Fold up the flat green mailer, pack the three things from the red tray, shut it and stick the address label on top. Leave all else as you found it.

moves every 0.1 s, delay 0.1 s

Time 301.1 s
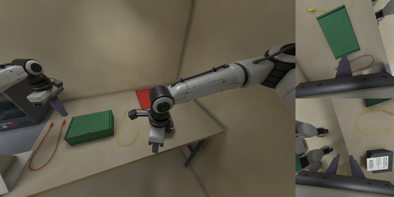C539 R506610304500600500516500599039e578521308 L384602342500600500504500400000e383535267

R513495523515492507507 L497503507500488500500
R517494529519490509500 L497503510500485500500
R517493530521489510503 L498503510500485500500
R517493530521489510500 L498502506500490500500
R516493529520489509503
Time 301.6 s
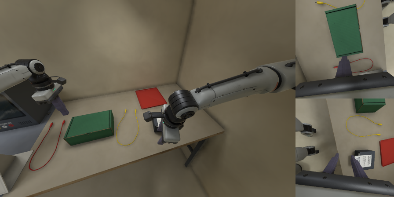C539 R514607317482594530502470595050e600522298 L382603346500600500526500403000e388537271

R516494529520490509500
R517494529521490510503
R516496526521490509500
R514501522520492507500
R512511513519494505500
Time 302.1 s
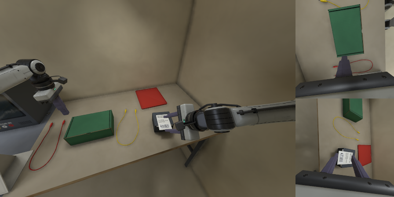C539 R522604331461574555493438579056e619532282 L382603346500600500527500404000e388537271

R510520504517496504500e513529478 Le499500500
R507525498516498503500e506531486
R506529494516500502500
R503523493513500502500
R500510495
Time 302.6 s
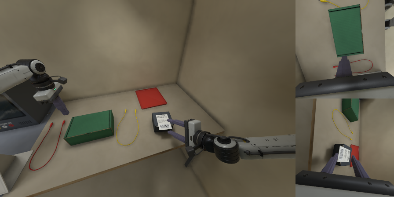C539 R527616333453551572494416554056e625548272 L382603346500600500527500404000e388537271

hold
hold
hold
hold
R497505505502500500493
R495510510504500500491
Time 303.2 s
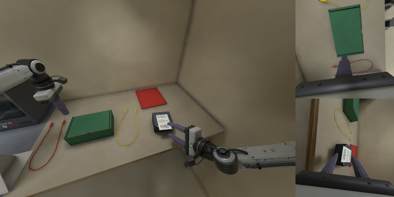C539 R527618332452546575494414550056e625550272 L382603346500600500527500404000e388537271

R494510512504500501500
R494507511503500501500
R494504511501500500493 L500500500
R494501510500500499492
R496498506
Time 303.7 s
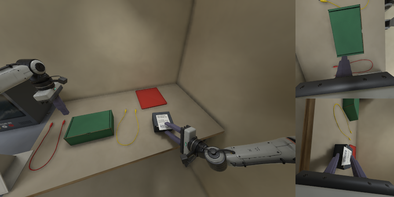C539 R524622339452542577495411545039e620555278 L382603346500600500527500404000e388537271

R499496502500500500491
R501497500
hold
hold
R499500500500500500492
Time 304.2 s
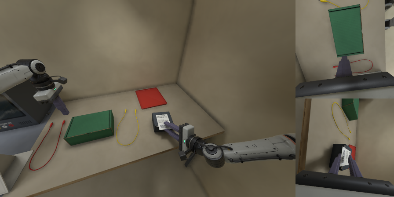C539 R523621340452542577495411545030e620555278 L382603346500600500527500404000e388537271

hold
R500500500500500500492
hold
R500500500500500500494
hold
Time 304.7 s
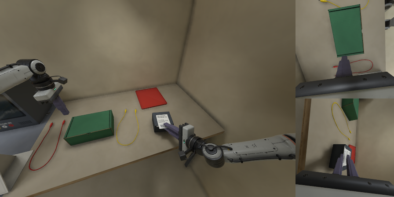C539 R523621340452542577495411545014e620555279 L382603346500600500527500404000e388537271

R500500500500500500497
hold
hold
hold
R501496498498500500500
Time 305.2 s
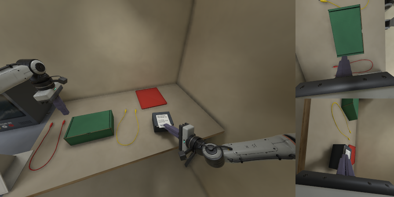C539 R523621340452542577495411545000e620555279 L382603346500600500527500404000e388537271

R501492496497500500500
R501489494496500499500
R500486496496500499500
R500484499495500499500
R500482500494500500500
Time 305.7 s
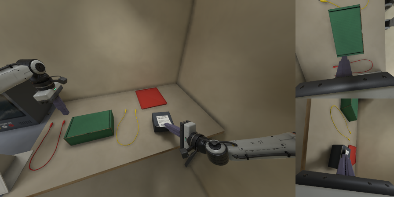C539 R523617338452546575494414550000e622551277 L382603346500600500527500404000e388537271

R500479501494500500500
R499476503494500499500
R496474504494500499500
R491476505494500499500e496482509
R481482505495499500500e488484520
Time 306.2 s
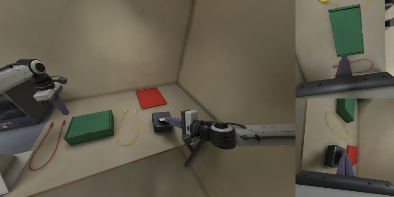C539 R523604339453555569493420559000e624543276 L382603346500600500527500404000e388537271

R471489504497499500500
R462495503499499500500
R456498503500498500500
R454500502
R454501502501498500500
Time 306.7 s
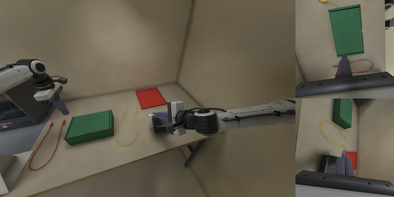C539 R505599341451559565491423563000e610539292 L382603346500600500527500404000e388537271

R454501502501498500500e457501529
R454500502500498500500
R454499502500498500500
R454500502501498501500
R454501501501498501500
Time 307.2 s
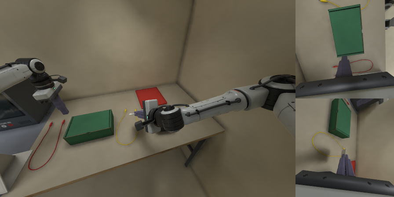C539 R479598342449559563489423563000e586539307 L382602346500600500527500404000e388536271

R454500501501498500500e456502510
R453499502501498500500e455500507
R454501502500498500500e458502505
R455502502500497500500e460503502
R454499502e460503499 Le500498500
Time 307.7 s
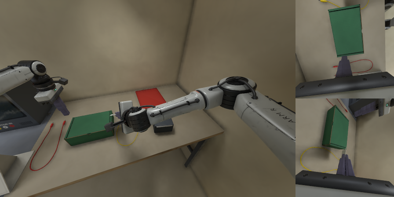C539 R453599343447558562487422561000e561542313 L382604346500600500527500404000e388537272

R454498502501498501500e458503496
R454501501501498501500e460503494
R454502502501498501500
R454500502500498500500
R454499502500498500500
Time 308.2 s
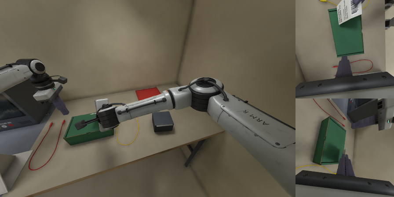C539 R427599344444557560485422560000e537543310 L382603346500600500527500404000e388536271

R457500502501498501500
R474501501501498501500
hold
hold
hold
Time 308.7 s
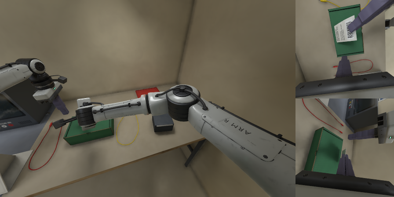C539 R410598345443557559483421559000e522545304 L382603346500600500527500404000e388536271

R500509499501500500500
R501517498502500500500e499508498
R502518496502500501500e498509498
R502515494
R502515492499500500500
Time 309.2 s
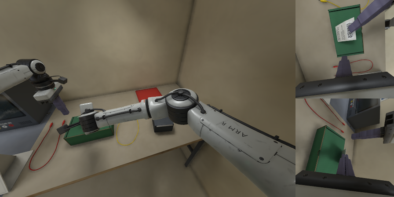C539 R410606343442555560484420557000e522550303 L382604346500600500527500404000e388536271

R503513493498500499500
R503513493497500499500
R502512494497500499500
R501512495497500499500
R501512495496500499500
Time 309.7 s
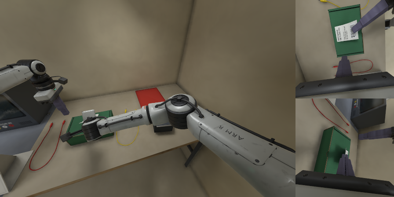C539 R411612340443558558483422560000e522553303 L382604346500600500527500404000e388536271

R501511496495500499500
R500509498496500499500
R500505499498500499500
hold
R500500500
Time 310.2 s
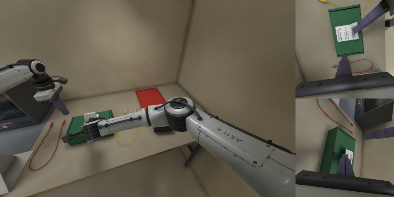C539 R412618338444562554482427565000e522555302 L382604346500600500527500404000e388536271

hold
L503501501
L517506507
L533512513
L538515514
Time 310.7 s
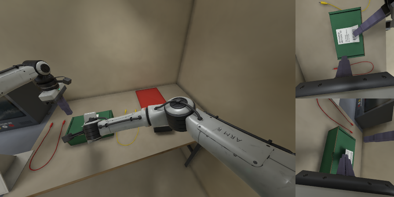C539 R412618338444562554482427565000e522555302 L387606348500600500527500404000e390537273

L536516513
L531517511
L526520509
L517521506
L510520504
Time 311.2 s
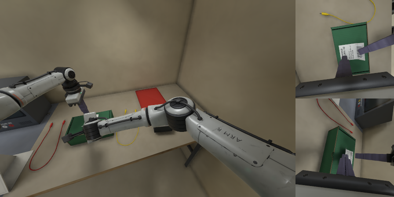C539 R412618338444562554482427565000e522555302 L405617355500600500527500404000e401543280

L505518502
R500500500500500500514 L503515501
L501509500
hold
hold
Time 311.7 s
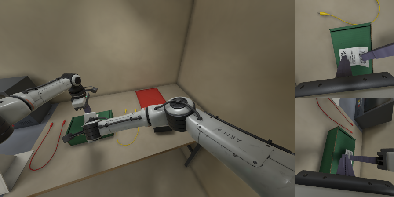C539 R412618339444562554482426565000e522555302 L407622356500600500527500404000e403546281

hold
hold
hold
hold
hold
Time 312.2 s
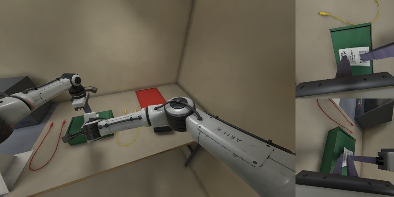C539 R412618338444562554482427565014e522555302 L407622356500600500527500404000e402546281

hold
R499501502
hold
hold
hold
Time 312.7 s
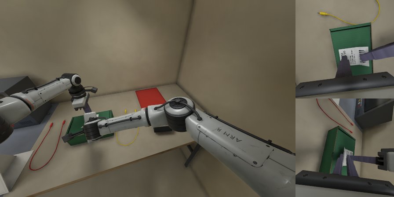C539 R412618339444562554482427565014e522555302 L407622356500600500527500404000e402546281

R507499492
R514498486499500500500
R519495488496500499500
R523493492493500498507e520486512
R529492500491500497500e525482513
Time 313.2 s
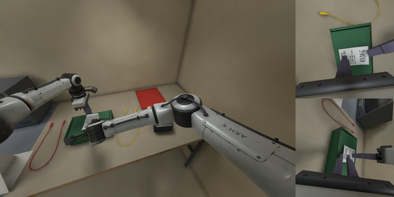C539 R418616334444565552481429568014e527554305 L407622356500600500527500404000e402546281

R535490508489500496523e531481513
R540489514489500496500e539479513
R543490517489500497529 Le500501501
R545490520489500497500
R545489521489499497516
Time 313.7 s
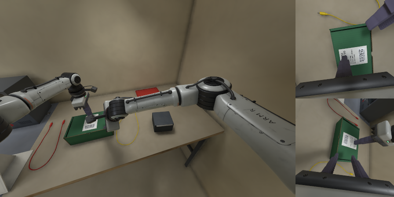C539 R440610339448577538478445580053e546543312 L407622355500600500527500404000e402546281

R545491520489499497500
R542491520490500497500
R525494512494500498500
R508499504
hold
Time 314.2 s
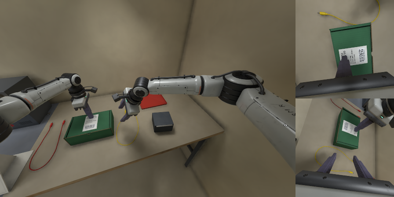C539 R459605348451584525475459588070e564538312 L407622355500600500527500404000e402546281

hold
L502498495
L503492490
L503490486
L504494484
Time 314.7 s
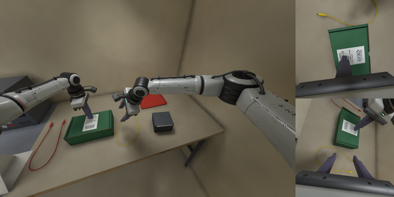C539 R459606348452584525475459588070e564538312 L408620352500600500527500404000e399545279

L504501486
L503506489
R500500500 L502510493
L501510495
L502501494e495496496
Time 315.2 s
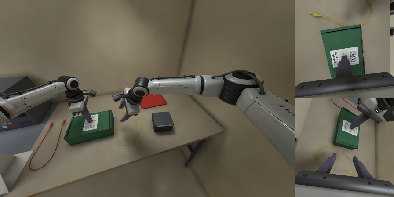C539 R459606348452584525475459588070e564538312 L410622346500600500527500404000e392546274

L503492490
L504490486
L504495484
L504501486
L503505489
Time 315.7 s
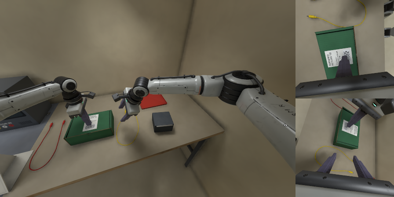C539 R459606348452584525475459588070e564538312 L412620339500600500527500404000e386543269

L502509493
L501511497
L501508499
hold
hold
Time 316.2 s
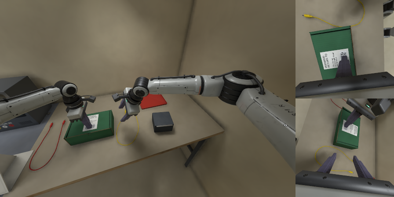C539 R459606348452584525475459588070e564538313 L412623337500600500527500404000e385545268

L499487499
L496471498500500500513
L488463496
L480464493500500500532e489483490
Re499499500 L471466491e488482486
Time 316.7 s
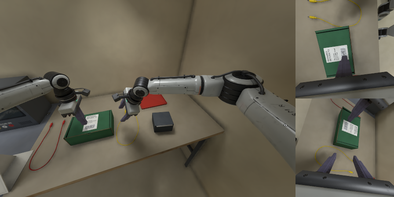C539 R459606348452584525475459588070e564538312 L408610336500600501527501404000e382540266

L466467488499500500540
L463468487499500500530
L463467487500500500530
L463468487
L465470488
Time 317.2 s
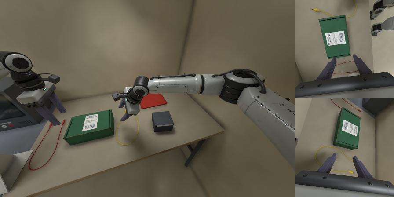C539 R459605348452584525475459588070e564537312 L389591329500600501527501404070e375532256

L479482493
L494495498
hold
hold
L500500500
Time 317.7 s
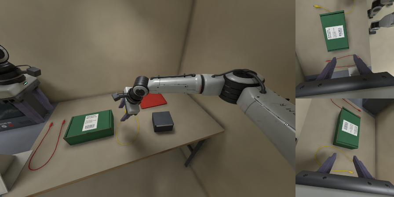C539 R459605348452584525475459588070e564537312 L382584326500600500527500404070e373529252

hold
hold
hold
hold
hold
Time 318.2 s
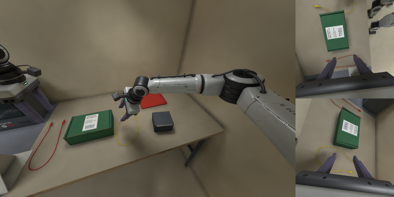C539 R459605348452584525475459588070e564537312 L381584326500600500527500404070e373529253

hold
hold
hold
hold
hold
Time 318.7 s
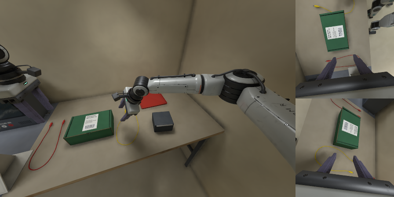C539 R459605348452584525475459588070e564537312 L382584326500600500527500404070e373529253

done
